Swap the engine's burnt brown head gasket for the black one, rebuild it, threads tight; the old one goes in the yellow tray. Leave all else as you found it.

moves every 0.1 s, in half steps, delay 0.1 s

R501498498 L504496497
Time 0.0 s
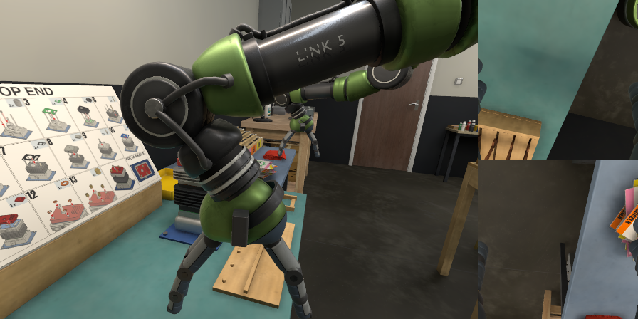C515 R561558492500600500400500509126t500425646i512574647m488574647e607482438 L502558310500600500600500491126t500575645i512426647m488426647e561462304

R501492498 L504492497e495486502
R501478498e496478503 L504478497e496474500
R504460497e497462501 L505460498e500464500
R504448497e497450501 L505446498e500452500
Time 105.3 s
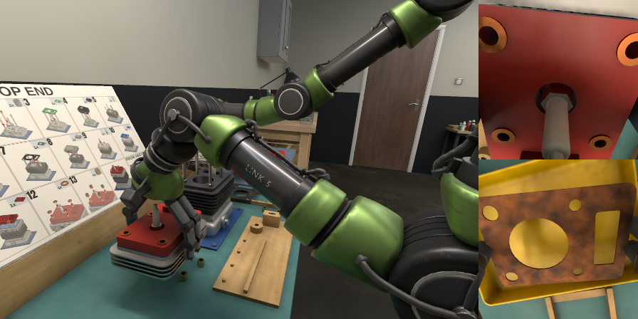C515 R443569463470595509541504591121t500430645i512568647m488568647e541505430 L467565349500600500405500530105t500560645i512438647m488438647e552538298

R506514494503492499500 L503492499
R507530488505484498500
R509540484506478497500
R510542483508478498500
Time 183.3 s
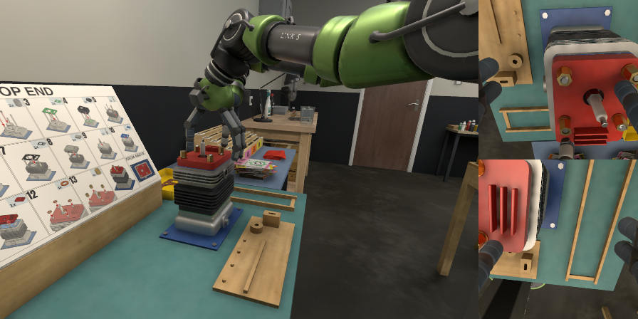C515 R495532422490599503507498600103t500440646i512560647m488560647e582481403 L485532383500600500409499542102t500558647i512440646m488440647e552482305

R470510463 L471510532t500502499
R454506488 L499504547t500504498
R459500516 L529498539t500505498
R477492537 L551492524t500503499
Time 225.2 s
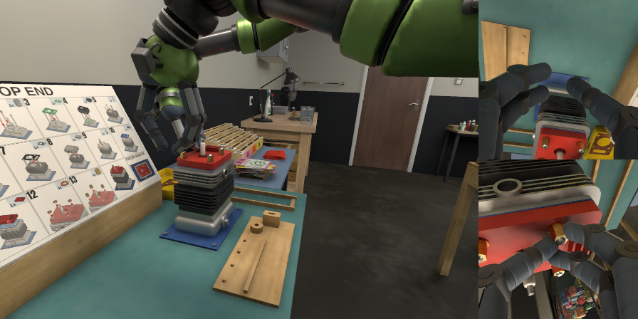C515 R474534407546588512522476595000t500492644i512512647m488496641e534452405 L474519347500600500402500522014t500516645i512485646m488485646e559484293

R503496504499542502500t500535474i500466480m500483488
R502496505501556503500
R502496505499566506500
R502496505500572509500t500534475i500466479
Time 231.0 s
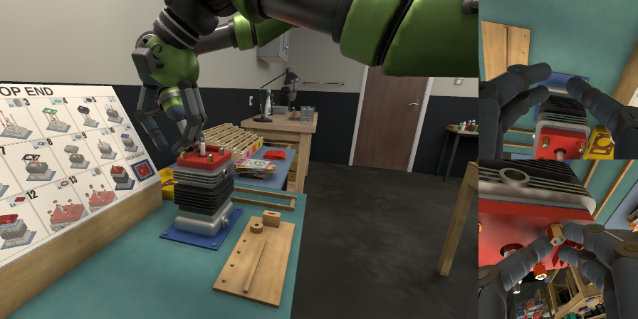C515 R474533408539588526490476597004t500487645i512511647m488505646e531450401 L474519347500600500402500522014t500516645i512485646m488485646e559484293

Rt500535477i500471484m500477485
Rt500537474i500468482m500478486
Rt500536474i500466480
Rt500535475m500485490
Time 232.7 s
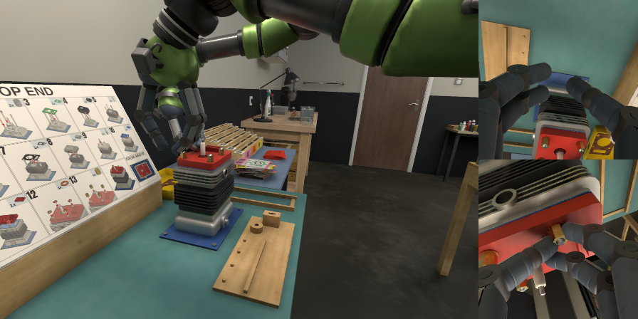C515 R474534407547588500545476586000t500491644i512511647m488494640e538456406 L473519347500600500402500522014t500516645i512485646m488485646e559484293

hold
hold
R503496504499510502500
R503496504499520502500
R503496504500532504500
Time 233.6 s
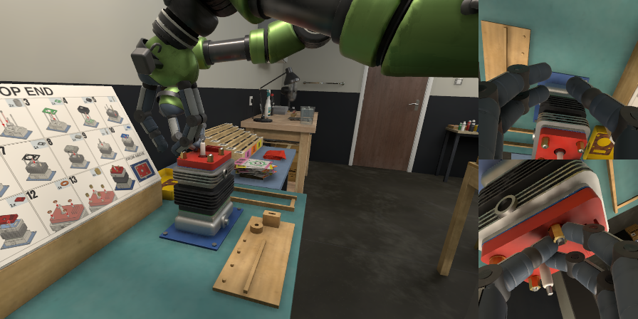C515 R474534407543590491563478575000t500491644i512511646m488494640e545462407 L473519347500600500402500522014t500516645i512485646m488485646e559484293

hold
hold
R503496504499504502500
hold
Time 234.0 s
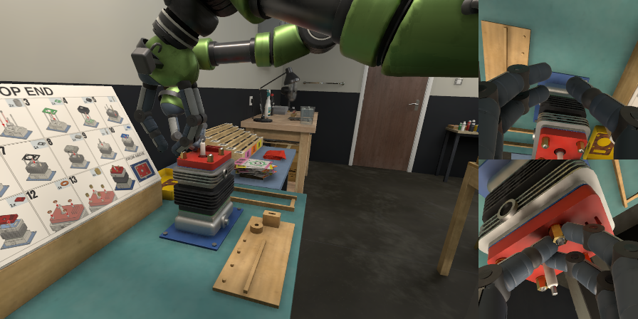C515 R474534407541591489567478571000t500491644i512511646m488494640e546463407 L473519347500600500402500522014t500516645i512485646m488485646e559484293

hold
hold
R503496504499510502500
R503496504501518503500
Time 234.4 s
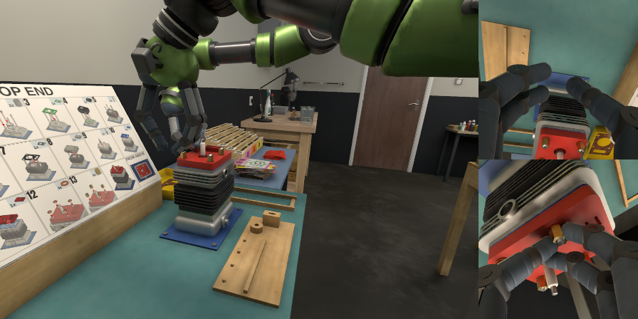C515 R474534407540591488568479570000t500491644i512511646m488494640e547464407 L473519347500600500402500522014t500516645i512485646m488485646e559484293

R503496504502524505500
R503496504502524505500t500527484i500472485m500489493
R503496504501514503500t500510496i500490496m500496498
R503496502498502499500t500499500i500501500m500501500 L502500505498498499500
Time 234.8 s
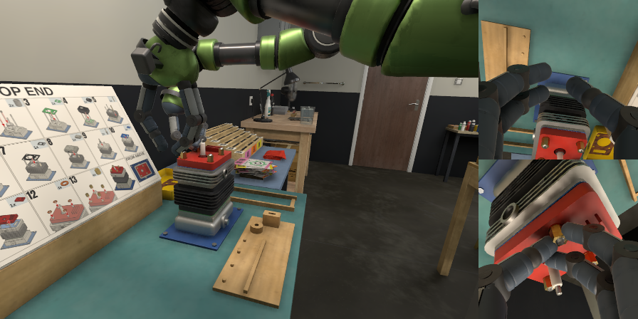C515 R474534407537592485576480562000t500490644i512511647m488494640e550466406 L474519347500600500402500522014t500516645i512485646m488485646e559484293

R503496502499494497500t500499499i500502500m500502500 L497506530492488498500
R502494501499490497500t500498499i500503500m500503500 L494512561487474495500
R501492503499488497500t500498499i500502500m500503500 L489516594482464492500
R501490503498488499500t500500499m500503500 L487520618481460489500
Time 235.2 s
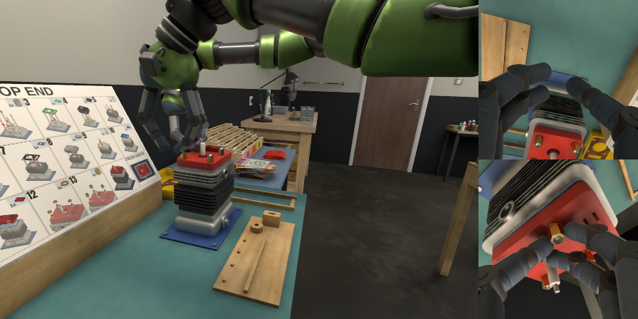C515 R474533407539591486573479565002t500486644i512515647m488497640e548465407 L473521354503600495401504511014t500516645i512485646m488485646e552483300

R502482501498490499500t500501500m500505501 L484522631481458489500
R507476504500492500500t500502500 L484524635482458488500
R521476523502496508500 L486524627483458486500
R540480547506498517500t500499500m500507502 L488520617484458484500
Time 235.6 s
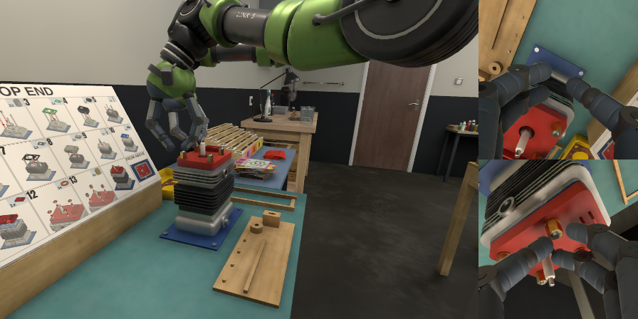C515 R474530409539591488569480569004t500487644i512515647m488501641e549465407 L470526376513598486402511486014t500516645i512485646m488485646e537475321

R563482581507500524500t500498501m500510504 L490516595485458485500
R583484606508500527500t500499501m500510504 L493512574485460485500
R590480621509500528500m500508503 L497506546490470490500
R594480623509500528500
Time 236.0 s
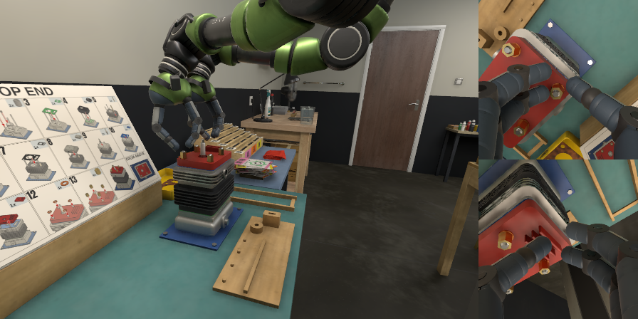C515 R485527424524597492572488568012t500485645i512515647m488511645e565474409 L468528390525595482409517463014t500516645i512485646m488485646e524461339

R585482614509500528500t500499500m500503501
R578484598509502528500m500502501 L502500497
R564486579509502528500
R550490562510500526500
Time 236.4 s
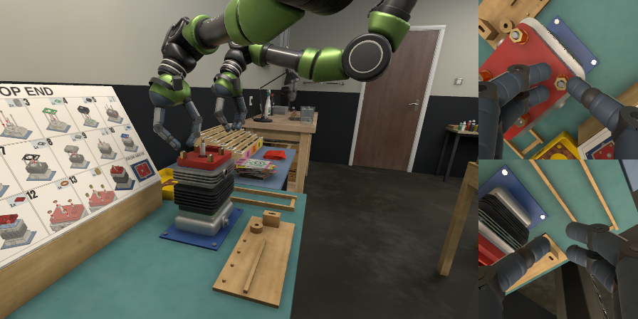C515 R497525440510599496574495568014t500484645i512515647m488514646e576478410 L469528391526595482410518461014t500516645i512485646m488485646e523459341

R531494538508500518500m500501500
R517496519
hold
hold
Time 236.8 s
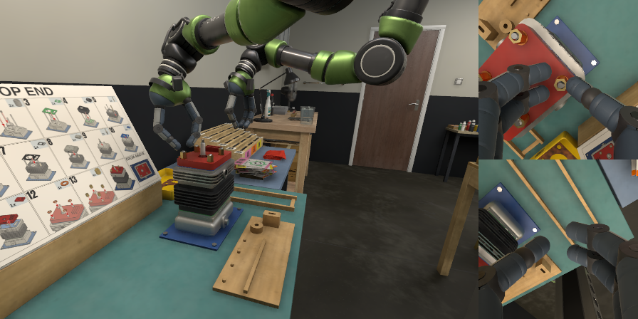C515 R502524447500600500574500567014t500484645i512515647m488515646e584481408 L469529391526595482410518461014t500516645i512485646m488485646e523459341

hold
hold
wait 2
R500498496 L503496495
hold
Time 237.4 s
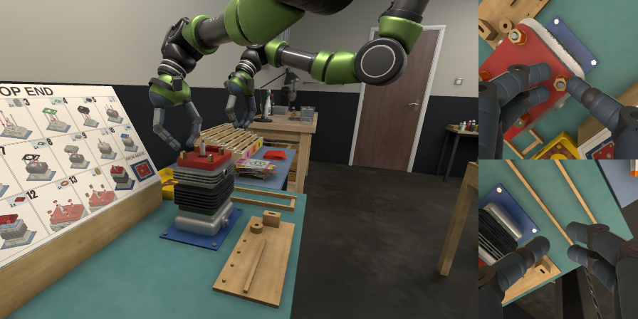C515 R502524447500600500574500567014t500484645i512515647m488515646e584481408 L469529391526595482410518461014t500516645i512485646m488485646e523459341

hold
hold
hold
L503510495501478503500
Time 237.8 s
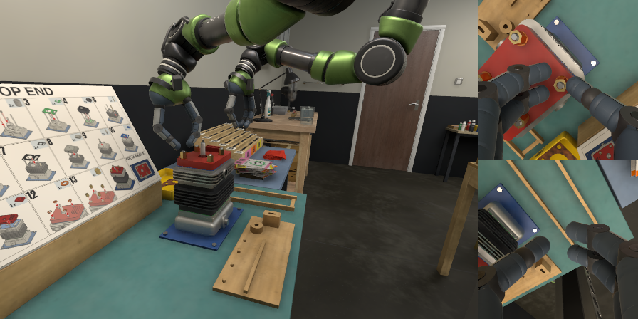C515 R501524447500600500574500567014t500484645i512515647m488515646e584481408 L469528391526595482410518461014t500516645i512485646m488485646e523460341

L503520495502460505500
L503524495502460505500
L502520497
L502514497
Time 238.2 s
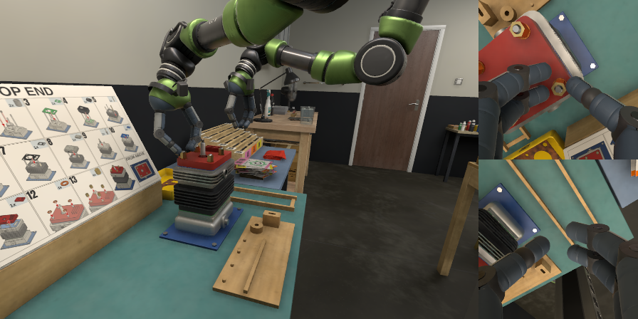C515 R501524447500600500574500567014t500484645i512515647m488515646e584481408 L469532391527595487418516445014t500516645i512485646m488485646e522458341

L502510497t500496500i500503500m500504500
L502506497i500504500
Lt500495500i500504500m500504500
Lt500495500i500504500m500499500
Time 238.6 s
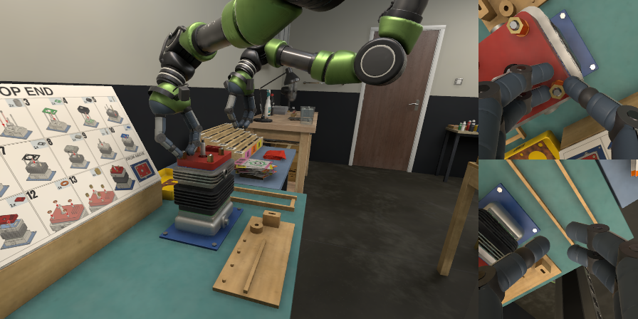C515 R501524447500600500574500567014t500484645i512515647m488515646e584481408 L469533391527595488419516444008t500513646i512489646m488487647e521458342

Lt500501500i500504500m500499500
Li500504501
Li500504501
Lt500492497i500504498m500506498
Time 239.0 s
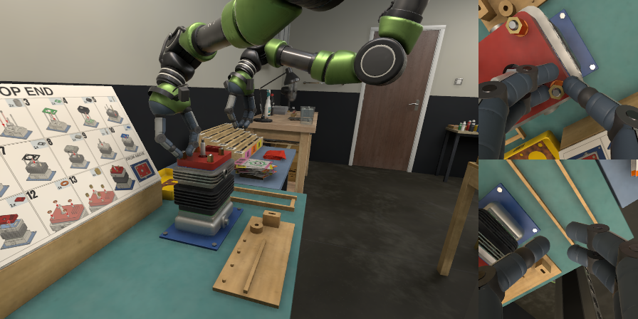C515 R501524447500600500574500567014t500484645i512515647m488515646e584481408 L469534391527595488419516444007t500513646i512493647m488486647e521458342

Lt500476488i500516491m500518492
Lt500465477i500525484m500528485
L501498498t500464473i500524484m500532482
Lt500466474i500519487m500533481
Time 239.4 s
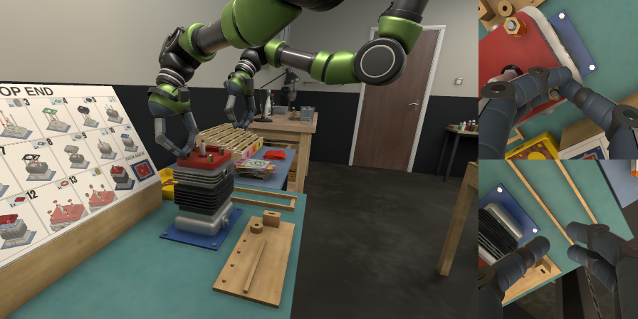C515 R501524447500600500574500567014t500484645i512515647m488515646e584481408 L469534390527595488419516444000t500508643i512505641m488487646e521458342

L504496500500502500500t500467476i500516489
L503496502501510498500
L502496501501522498500
L502496501500540496500
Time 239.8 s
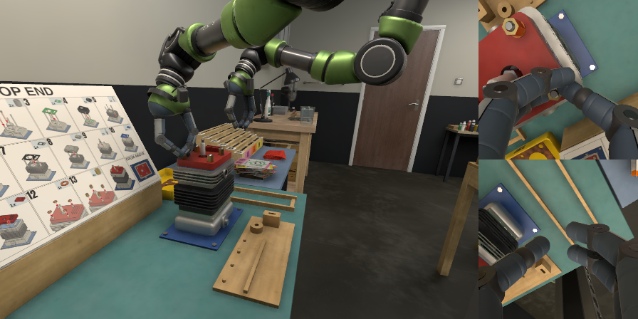C515 R501524447500600500574500567014t500484645i512515647m488515646e584481408 L469534390527595487417517447000t500507643i512505640m488487646e522458341

L501496503501556494500
L502496501505566498500
L502496501513568505500
L504496500516560511500
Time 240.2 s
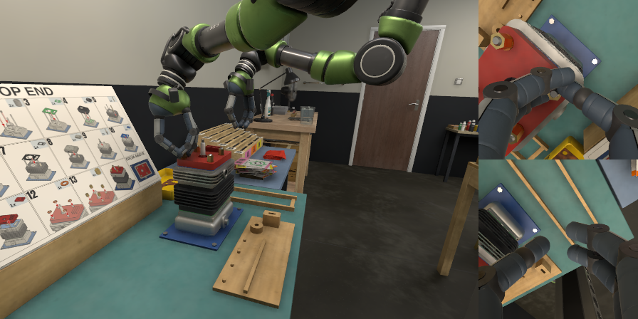C515 R501524447500600500574500567014t500484645i512515647m488515646e584481408 L468534390523595481404519478000t500507643i512505640m488487646e525463338

L505494498518546512500
L505494498513530510500
hold
hold
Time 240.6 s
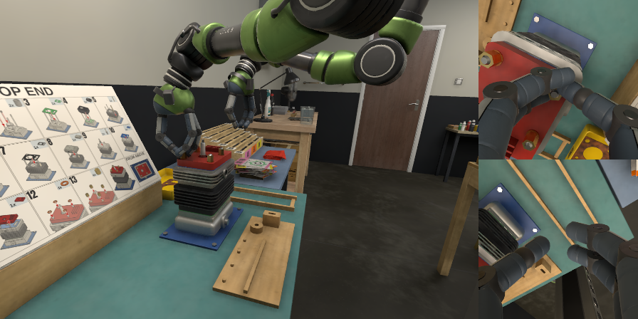C515 R501524447500600500574500567014t500484645i512515647m488515646e584481408 L468534390515598485401515499000t500507643i512505640m488488646e531469331

hold
hold
L504496500505510503500
L505496498508518507500t500468477m500534480
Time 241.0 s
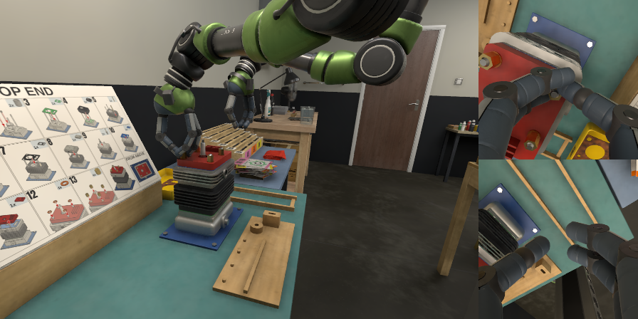C515 R501524447500600500574500567014t500484645i512515647m488515646e584481408 L468534390514598485401514500000t500507643i512505640m488488646e531469331

L505496498513530510500
L505496498516538513500
L505496498516538511500
L505496498515532511500
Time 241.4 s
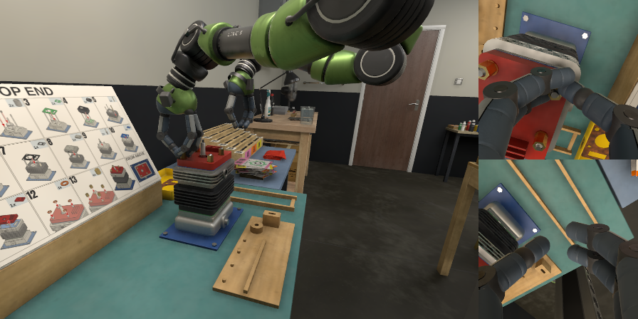C515 R501524447500600500574500567014t500484645i512515647m488515646e584481408 L468534390507599491402508519000t500508643i512505640m488488646e536474324

L505496498510522508500
hold
hold
hold
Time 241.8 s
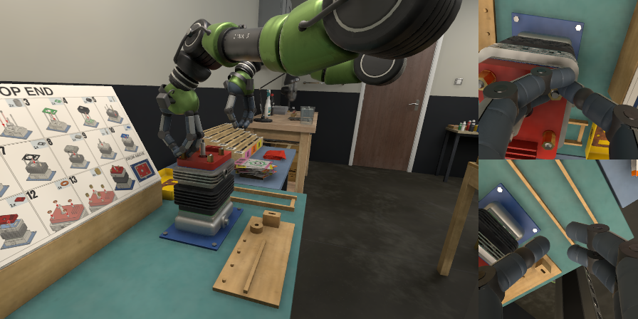C515 R501524447500600500574500567014t500484645i512515647m488515646e584481408 L468534390503600494404505527000t500508643i512505640m488488646e538475321

hold
L505496498507516504500
L505496498512530507500
L504498497511540504500
L503496499507540504500t500475485i500512492m500527486
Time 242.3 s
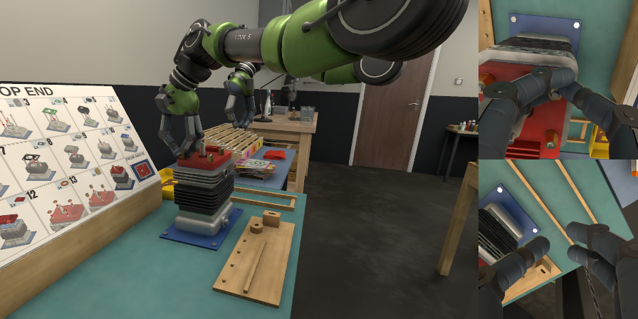C515 R501524447500600500574500567014t500484645i512515647m488515646e584481408 L467534390501600498407502536000t500508643i512505640m488487646e540477318

L504496500503526502500t500491496i500504498m500510497
L504496505503506502500t500502500i500499500m500499500
L505496507502494501500t500503500i500499500m500497500
L506494506502490501500t500503500i500498500m500496500
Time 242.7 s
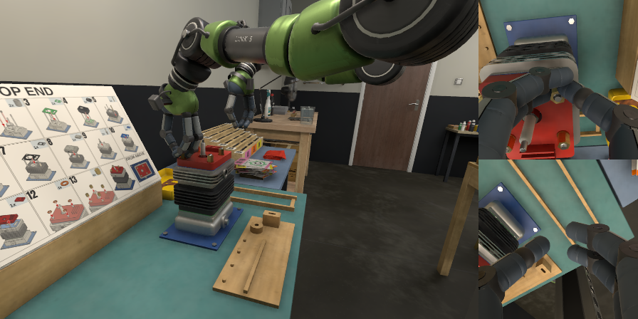C515 R501524446500600500574500567014t500484645i512515647m488515646e584481408 L467534390500600500412500547000t500509643i512503641m488487646e540478316

L504492505500488500500t500502500i500498500m500497500
L503488502500488500500
L503480499500490500500m500501500
L504472497500488500500i500499500
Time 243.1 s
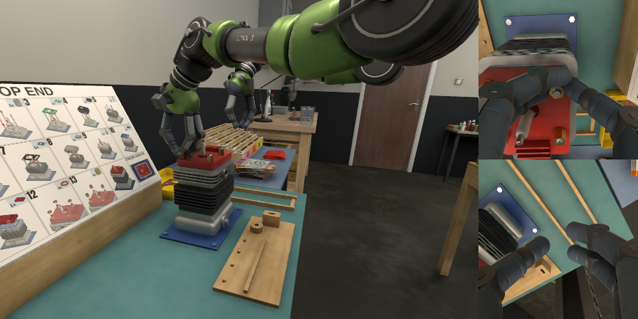C515 R501524447500600500574500567014t500484645i512515647m488515646e584481408 L468533391500600500409500541003t500513644i512502641m488484646e540477317

L505454498500478504500t500499499
L510440503499464506500t500501500i500491502
L532434516498452508500t500502501i500488504
L560442529497446510500t500503502i500487504
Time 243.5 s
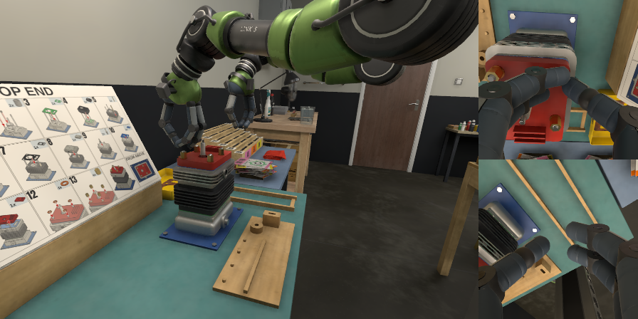C515 R501524447500600500574500567014t500484645i512515647m488515646e584481408 L469526391498600500404498528004t500513643i512497642m488485646e541477319

L587460542495446509500i500491503m500499500
L600482547495446509500t500502501i500494502
L595506544495446509500
L578528537493444508500
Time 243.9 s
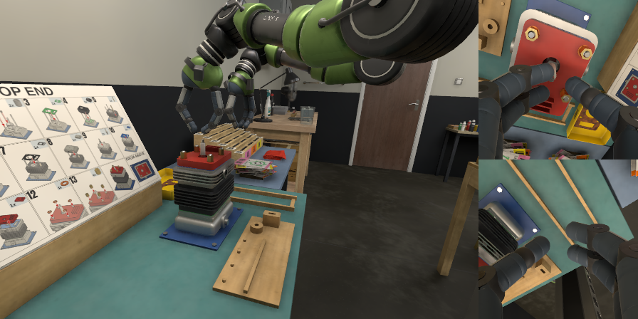C515 R501524447500600500574500567014t500484645i512515647m488515646e584481408 L482520397494600496400494498013t500515645i512486646m488485646e545476325

L551544524493444508500
L528548511493448508500
L512536502494462506500
hold
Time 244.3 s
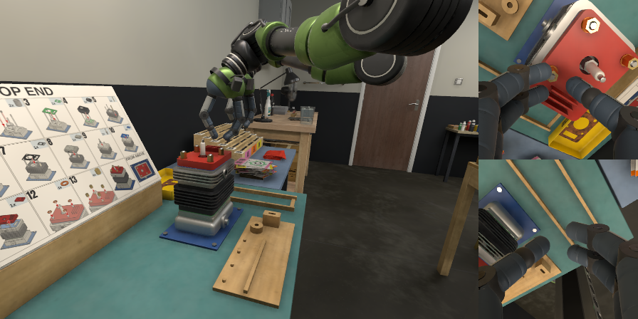C515 R501524447500600500574500567014t500484645i512515647m488515646e584481408 L490527402491599490406489468014t500516645i512486646m488485646e545472333

hold
R502498497
hold
hold
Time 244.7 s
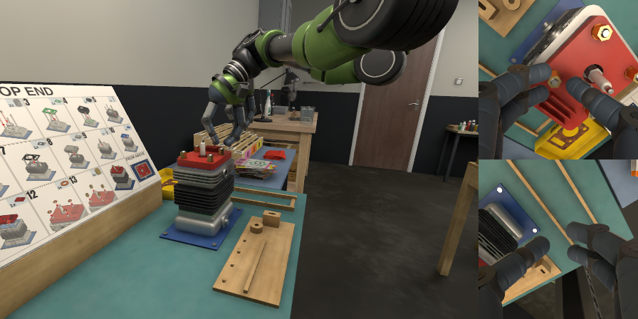C515 R501524447500600500574500567014t500484645i512515647m488515646e584481408 L491528402491599489408487463014t500516645i512486646m488485646e545472334

L501510498507480495500
L501520498515462490500
L501526498514462492500
L501522498
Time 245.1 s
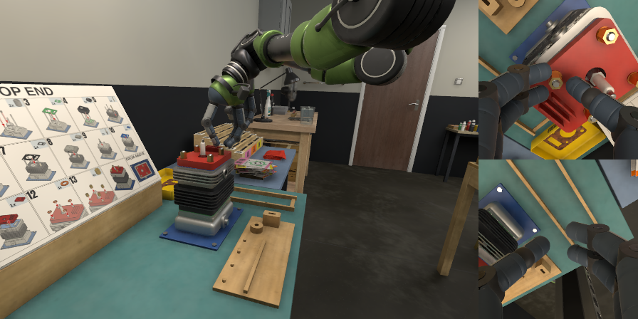C515 R501524447500600500574500567014t500484645i512515647m488515646e584481408 L491531402495600492413492451014t500516645i512486646m488485646e543471335

L502516497504490497500
L502510497t500496500i500503500m500504500
L502506497i500504500
Lt500495500m500505500
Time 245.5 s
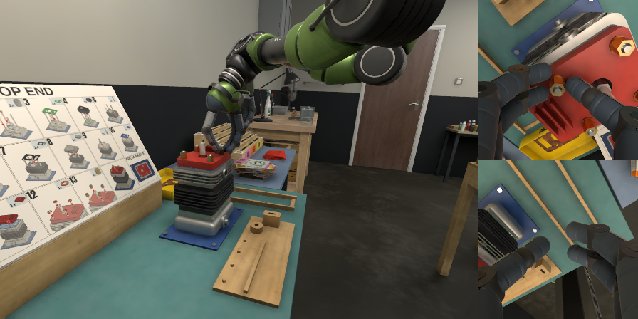C515 R501524447500600500574500567014t500484645i512515647m488515646e584481408 L491533402497600494417495445011t500514645i512487646m488486646e542470336

Lt500501500i500504500m500505500
Lt500501500i500504500m500499500
Li500504501m500499500
Li500504501
Lt500499500i500500499m500501500
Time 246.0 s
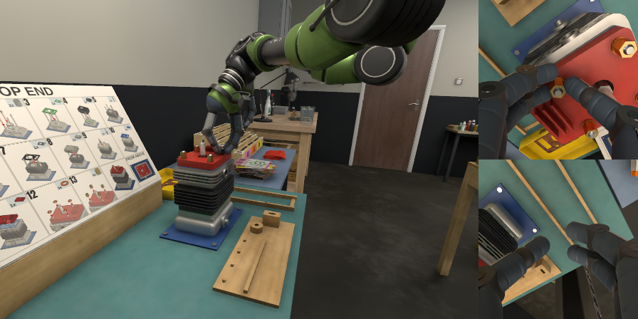C515 R501524447500600500574500567014t500484645i512515647m488515646e584481408 L491534402497600494417495445008t500514646i512492647m488487647e542470336

Lt500484492i500511494m500513494
Lt500469482i500522487m500526487
Lt500462472i500528482m500533481
Lt500465475i500520487m500533481
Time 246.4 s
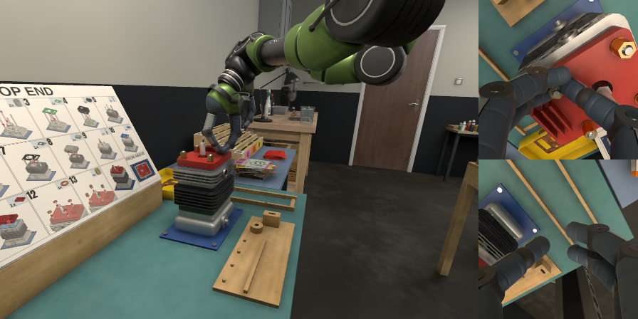C515 R501524447500600500574500567014t500484645i512515647m488515646e584481408 L490534401498600494417495445000t500509643i512505640m488488646e542470336

L503498499500502500500t500467476i500516489
L504496500496510503500
L504496500493522505500
L503496499487540507500
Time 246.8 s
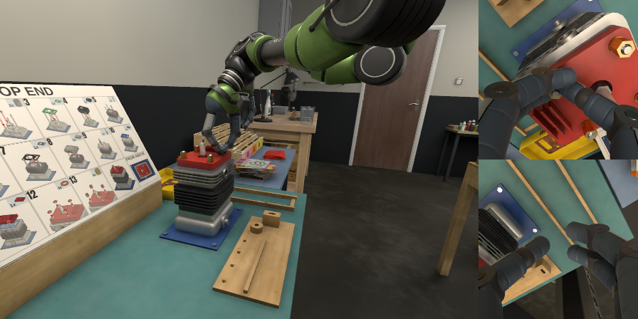C515 R501524447500600500574500567014t500484645i512515647m488515646e584481408 L490534401496600493414493449000t500509643i512506640m488488646e543470335

L502496501485556506500
L502496501486566501500
L500496500489568496500
L501496498495560493500
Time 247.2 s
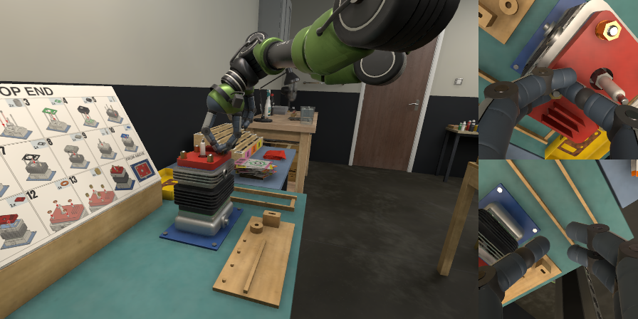C515 R501524447500600500574500567014t500484645i512515647m488515646e584481408 L490534401493599488403490480000t500509643i512507640m488488646e545473332

L501496498501548494500
L503496499505530496500
L503496499
hold
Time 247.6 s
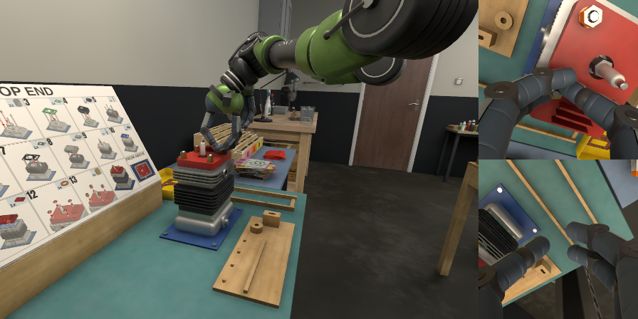C515 R501524447500600500574500567014t500484645i512515647m488515646e584481408 L490534402494599490400494500000t500509643i512506640m488488646e546475328

hold
Lt500467477m500534480
hold
L504496497502506501500
L504496497504514497500
